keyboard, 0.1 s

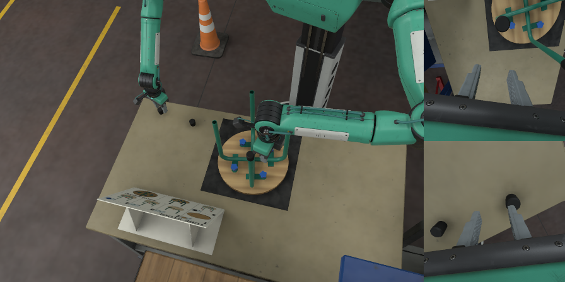R -403 1352 947, 0 100 -1, -78 1 63, 43. L 59 1002 503, 0 100 1, 51 -1 86, 42. Base. Camera 1431, -10 87 48, 99 12 0

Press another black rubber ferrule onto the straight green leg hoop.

R> a6 f5 w9 e1
